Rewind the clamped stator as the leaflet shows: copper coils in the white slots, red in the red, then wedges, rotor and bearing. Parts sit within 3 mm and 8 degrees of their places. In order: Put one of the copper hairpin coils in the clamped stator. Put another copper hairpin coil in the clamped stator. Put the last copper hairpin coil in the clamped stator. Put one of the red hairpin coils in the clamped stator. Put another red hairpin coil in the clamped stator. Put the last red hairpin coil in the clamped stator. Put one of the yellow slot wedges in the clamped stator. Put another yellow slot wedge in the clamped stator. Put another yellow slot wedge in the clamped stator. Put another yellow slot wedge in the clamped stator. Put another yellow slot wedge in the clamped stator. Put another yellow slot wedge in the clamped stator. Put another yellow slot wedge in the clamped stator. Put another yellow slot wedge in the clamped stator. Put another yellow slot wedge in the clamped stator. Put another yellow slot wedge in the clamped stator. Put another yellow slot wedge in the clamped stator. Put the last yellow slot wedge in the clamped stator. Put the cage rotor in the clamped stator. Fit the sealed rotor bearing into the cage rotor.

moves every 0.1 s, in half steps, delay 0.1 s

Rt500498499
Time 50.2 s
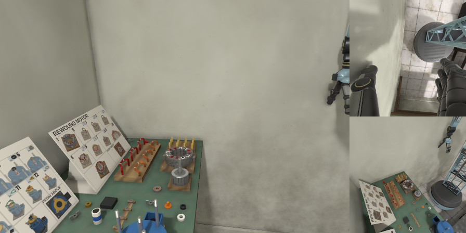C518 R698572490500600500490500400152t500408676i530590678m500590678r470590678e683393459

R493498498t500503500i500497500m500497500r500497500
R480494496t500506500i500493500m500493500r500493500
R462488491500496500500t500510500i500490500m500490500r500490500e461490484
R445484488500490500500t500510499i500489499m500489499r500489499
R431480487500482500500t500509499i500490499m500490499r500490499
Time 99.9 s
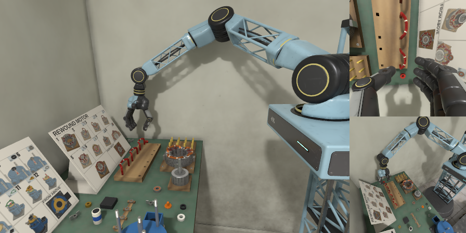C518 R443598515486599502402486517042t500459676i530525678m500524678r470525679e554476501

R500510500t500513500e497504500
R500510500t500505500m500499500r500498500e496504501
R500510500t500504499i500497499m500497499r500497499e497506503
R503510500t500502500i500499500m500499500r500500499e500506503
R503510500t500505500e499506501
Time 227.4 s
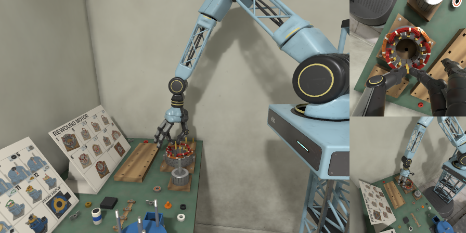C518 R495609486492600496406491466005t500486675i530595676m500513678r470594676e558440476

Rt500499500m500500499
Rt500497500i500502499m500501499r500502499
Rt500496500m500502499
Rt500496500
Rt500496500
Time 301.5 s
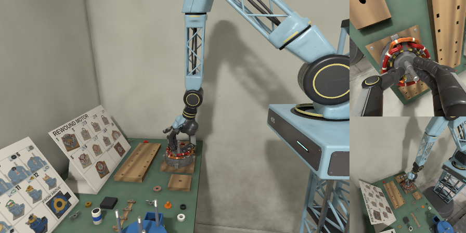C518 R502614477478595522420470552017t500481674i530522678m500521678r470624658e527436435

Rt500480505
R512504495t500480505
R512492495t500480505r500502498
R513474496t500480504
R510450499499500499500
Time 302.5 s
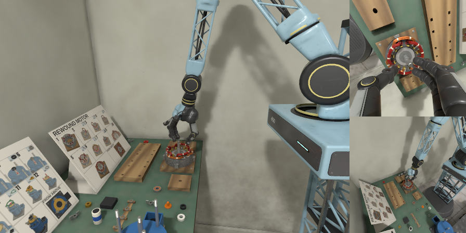C518 R503600477484597515419478554028t500469678i530521678m500521678r470623659e548424442

R500474503488500492500
R497480503489500494500
R499490501
hold
hold
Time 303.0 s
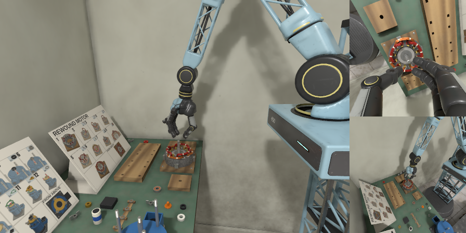C518 R503595477488599509418485555021t500476676i530521678m500521678r470623659e557423449

hold
hold
Rt500495502i500509503m500506502
Rt500480506i500537506m500525506
Rt500454506i500569498m500546505
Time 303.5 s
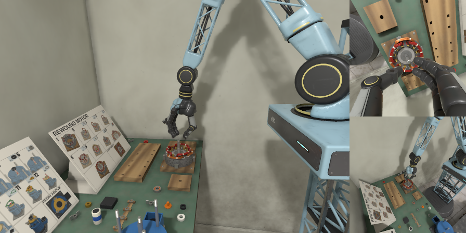C518 R503595477488599508418485555026t500474677i530525680m500523679r470623659e557423450

Rt500439500i500581485m500554500
Rt500451496i500561480m500548494
hold
Rt500483494i500516489m500514496
Ri500513489
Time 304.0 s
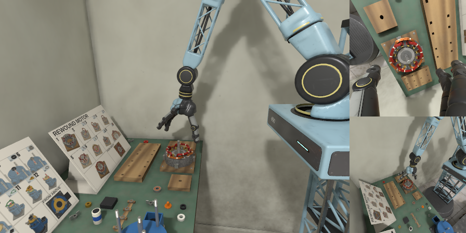C518 R503595477488599508418485555152t500413678i530615665m500589678r470623659e557423450

Rt500495498i500510492m500500499r500502498
R500500497500496500500t500502499m500496500
R496500493500492500500t500507500m500492500
R494500484499482499500t500510499m500490500
R488500475500472497500t500511500m500489500
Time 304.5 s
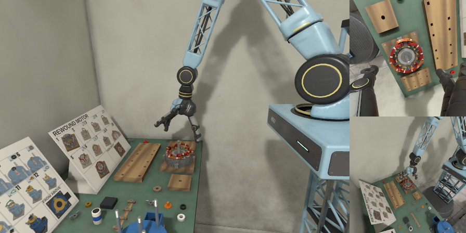C518 R502595475488599507414486549144t500414676i530625657m500582678r470622659e557423451

R486500470499466499500t500510500m500490500
R485500465499462499500t500508500m500490500
R485500465499460499500t500506500m500489500
R483500464499460499500t500506499m500488500
R482500465499460499500t500506499m500488500
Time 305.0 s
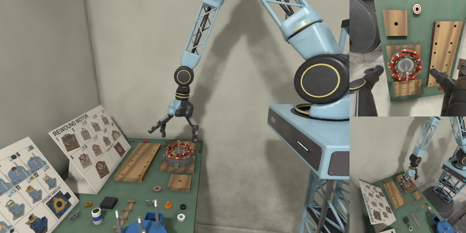C518 R498595467488599503403487520118t500426677i530625657m500567678r470622659e558424453

R482500465499462499500t500508499m500489500
R485500465499462499500t500508500m500489500
R483500464499460499500t500509500m500489500
R483500464501460499500t500509500m500488495
R482500465501462499500t500510500m500488490
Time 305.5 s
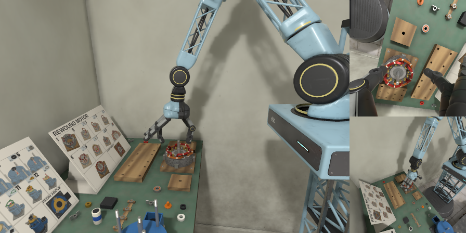C518 R494595458489599498402489484091t500436676i530625657m500550678r470622659e558426456

R483500464499462499500t500510500m500489486
R485500465499460499500t500510500m500490486
R483500467499460499500t500509500m500496493
R482500462501460499500t500509495m500496496
R482500462501462499500t500510490
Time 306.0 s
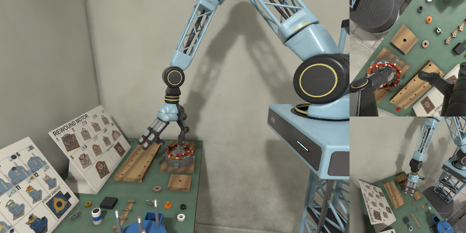C518 R489595448492600495414490449062t500449676i530625657m500534661r470622659e557428459

R483500464501462499500t500511485
R482500465500460500500t500511485
R483500464499460499500t500507496i500499501m500496498r500502498
R483500464500460497500t500496505i500500499m500500499r500503497
R483500464501462499500t500497502i500500499
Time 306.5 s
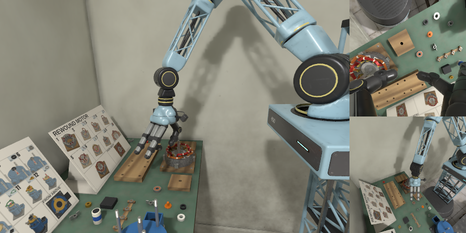C518 R484595438496600494442492419044t500464662i530624658m500531659r470621660e552433462

R482500462501462499500t500501496i500501499m500502501
R482500462501460499500t500503497i500500501m500497500r500503497
R482500465501460499500t500499500i500501500m500500501
R483500464501462501500t500502498
R486502464501462501500r500505496
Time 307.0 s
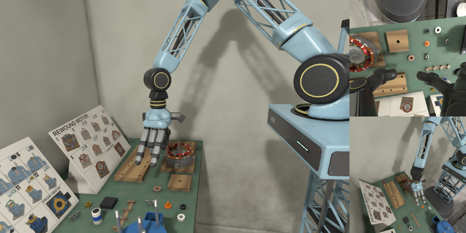C518 R480595429499600494471494405045t500463661i530625657m500531660r470621661e548436463

R485504465500464500500m500501500
R486518472501472499500
R491536481501480499500r500501499e466532507
R496554490500490500500
R500564497
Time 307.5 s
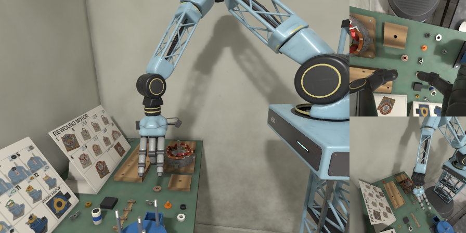C518 R477601422500600495497495400044t500465658i530625656m500532660r470625657e541441463

R500568500
R500570500
R500568500
R500564500i500499500
R500552500e466530493
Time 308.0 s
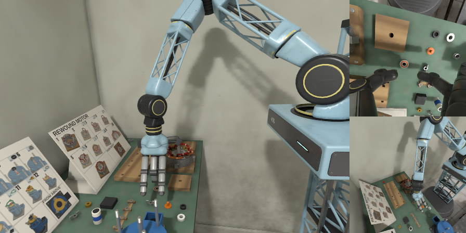C518 R477621422500600494497494400044t500465658i530625657m500532660r470625657e527454463

R501534501501498501500e478522496
R501516501
R501506499i500501500
hold
hold
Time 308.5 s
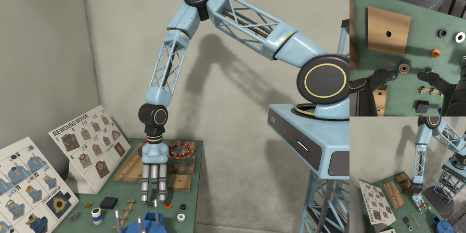C518 R477626422500600495498495400044t500465658i530626656m500532660r470625657e524457462

hold
R498506504
R495516507
R495528507500502500500
R495536507
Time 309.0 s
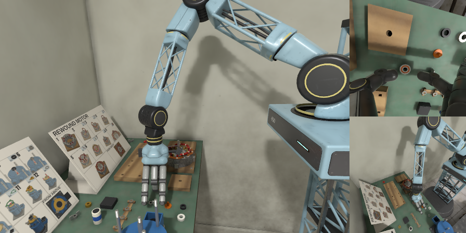C518 R476629423500600495497495400044t500465658i530625657m500532660r470625657e522460462

R497532506
R498522504
R500510500
hold
hold
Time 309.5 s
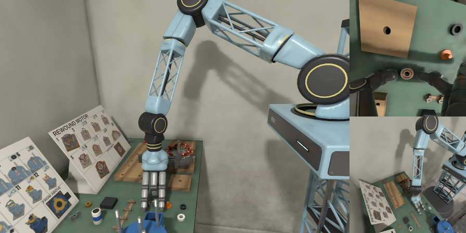C518 R476634424500600495497495400044t500465658i530625657m500532660r470625657e519463462

Rt500503500m500498500
Rt500507500m500495500
Rm500495500
Rm500495500
Rt500503500m500495500
Rt500502500m500495500
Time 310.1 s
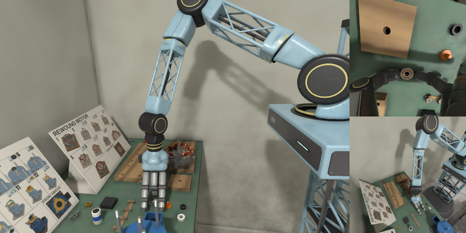C518 R476634424500600495497495400033t500471658i530625657m500527660r470625657e519463461

Rt500503500m500495500
Rt500503500m500495500
Rt500504500m500495500
Rt500499499m500499499
Rt500501499i500498501m500496498r500497502
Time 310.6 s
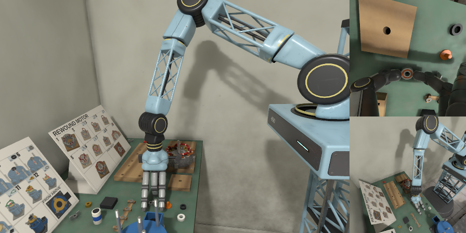C518 R476634424500600495497495400025t500474659i530625657m500522661r470625657e519463461

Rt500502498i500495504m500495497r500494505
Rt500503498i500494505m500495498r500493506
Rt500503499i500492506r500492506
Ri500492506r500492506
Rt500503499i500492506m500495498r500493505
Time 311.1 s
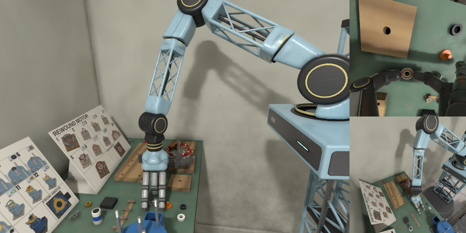C518 R476634424500600495497495400024t500474657i530617663m500521660r470616664e519463461

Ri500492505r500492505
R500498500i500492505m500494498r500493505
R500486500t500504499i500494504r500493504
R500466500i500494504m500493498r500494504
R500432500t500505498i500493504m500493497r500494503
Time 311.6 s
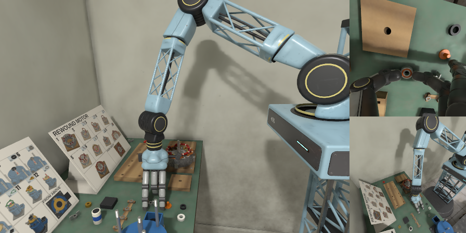C518 R476631424500600495497495400022t500474658i530606671m500519660r470605671e521461462

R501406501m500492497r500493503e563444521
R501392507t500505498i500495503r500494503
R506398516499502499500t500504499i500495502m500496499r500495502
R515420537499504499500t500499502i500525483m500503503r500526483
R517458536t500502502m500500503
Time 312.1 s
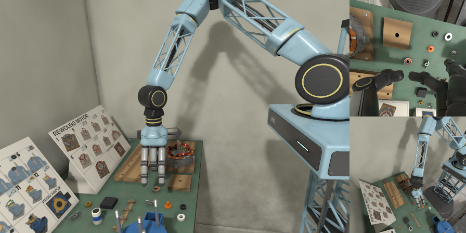C518 R477608426499600495496495400009t500480656i530598675m500511657r470598675e535448465

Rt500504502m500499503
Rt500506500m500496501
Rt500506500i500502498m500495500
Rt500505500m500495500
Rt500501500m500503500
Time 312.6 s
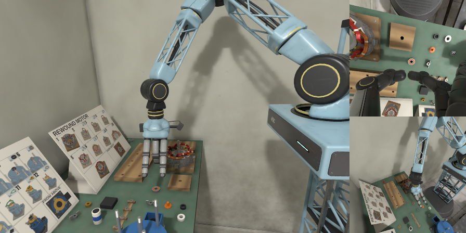C518 R478605430500600495495495400000t500485658i530623659m500508660r470624657e541444467

R499504499t500496500i500503498m500508500
R497508497t500492500m500512500
R497516494t500489500i500502498m500512500
R496526493t500488500m500512500
R495532491500498500500t500487501m500512500
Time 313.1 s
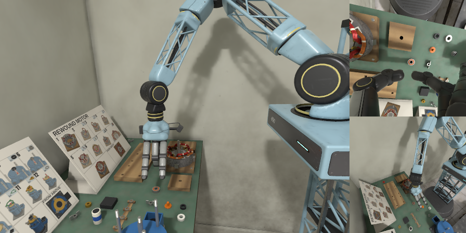C518 R478607429500600495495495400019t500478658i530625657m500520660r470624657e539446467

R493534490t500489500m500511500
R493534490m500507500
R492534488
R493536490
R493536490
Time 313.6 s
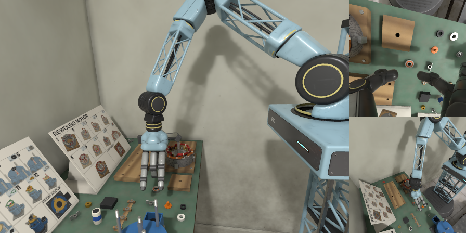C518 R476617426500600495496495400043t500466658i530625657m500532660r470624657e530453465

R495534491501498501500
R495532488
R496526493
R496516496e490516504
R499508499e498510507
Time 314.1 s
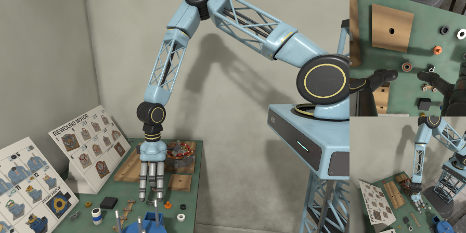C518 R475625424500600495497495400044t500465658i530625657m500532660r470624657e524457463

Re500504503
hold
hold
R500506500
R500514500
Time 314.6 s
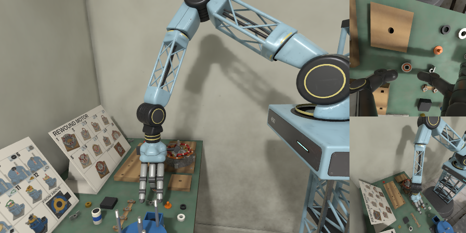C518 R474626424500600495497495400044t500465658i530625657m500532660r470624657e524458463

R500526500497498500500
R499534501
R500532503
R499522499
hold
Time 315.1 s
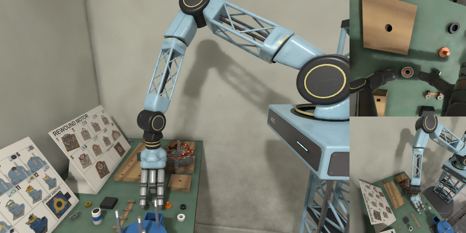C518 R474633424500600494498494400044t500465658i530625657m500532660r470624657e520464464

hold
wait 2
R500502500
R501508499503502500500
R501510499
hold
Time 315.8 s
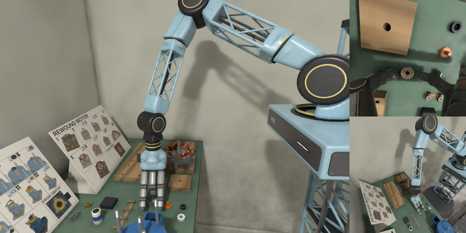C518 R474634424500600494497494400044t500465658i530625657m500532660r470624657e519464463

hold
hold
hold
Rm500497500
Rt500502500m500495500
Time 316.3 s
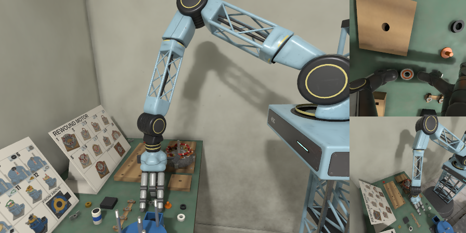C518 R474635424500600495497495400044t500465658i530625657m500532660r470624657e518464462

hold
Rt500504500m500495500
Rt500506500m500495500
Rm500495500
Rt500504500m500495500
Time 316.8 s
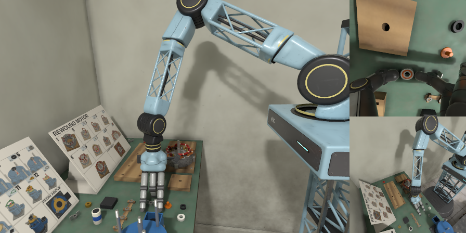C518 R474635424500600495497495400033t500469658i530625657m500525660r470624657e518464462

Rt500504500m500495500
Rm500495500
Rt500499500m500499500
Rt500500499i500498502m500497498r500499500
Rt500503498i500493506m500494497r500496504
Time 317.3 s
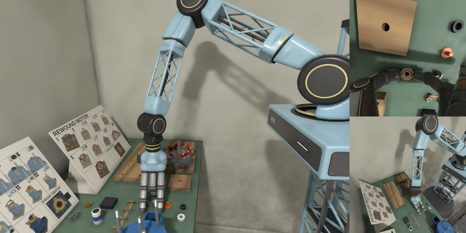C518 R474634424500600495497495400026t500472658i530625657m500521660r470624658e518464462

Rt500505497m500492496r500492506
Ri500493506r500492506
Rt500504499i500492506m500495499r500492506
Ri500492506m500496499r500492506
Ri500496503r500493505
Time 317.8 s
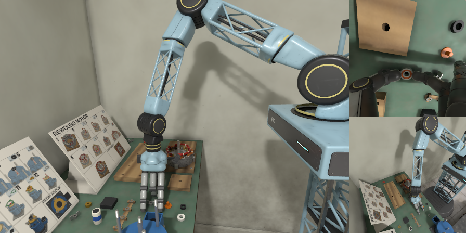C518 R474634424500600495497495400023t500473657i530613666m500520659r470614666e518464462

Rt500503499i500497502r500494504
hold
Ri500499500r500499500
hold
Ri500499500r500501500
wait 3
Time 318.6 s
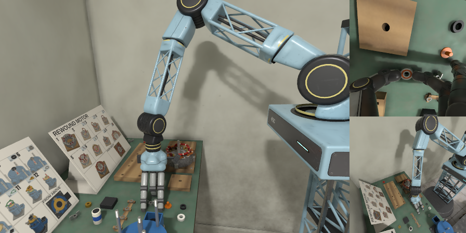C518 R474634424500600495497495400023t500473658i530610668m500520659r470610669e518464462

R500498500r500501499
hold
R500496500
R500494500t500504499m500495499r500499500
R500492500
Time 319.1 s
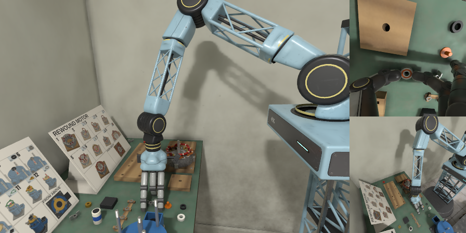C518 R474634424500600495497495400022t500473657i530609668m500519659r470610668e519464462

R500492500t500504499i500498501m500494498r500497502
R500488500t500505498i500496503m500493497r500496502
R500486500i500494504m500491496r500494504
Rt500506498i500493504r500493504
Ri500493504m500490496r500493504
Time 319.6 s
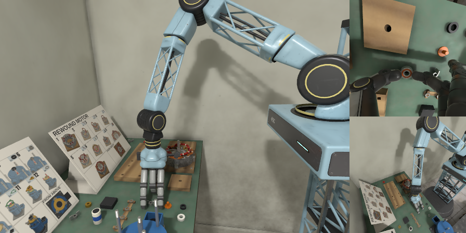C518 R474631424500600495497495400022t500474658i530604672m500519660r470604672e520462462

Ri500494503r500494503
Ri500494503m500490495r500494503
R500496500
R500484500
R500466500
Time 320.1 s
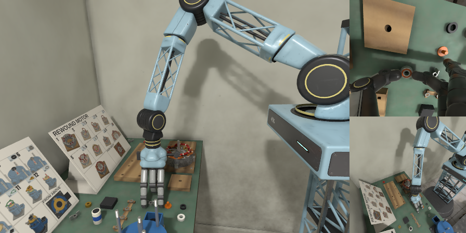C518 R474630424500600495497495400021t500474658i530596676m500519661r470596676e521461462

R500436500
R501410501
R504398510t500507497i500498501r500499500
R510404523500502500500e574444522
R523428549499504499500
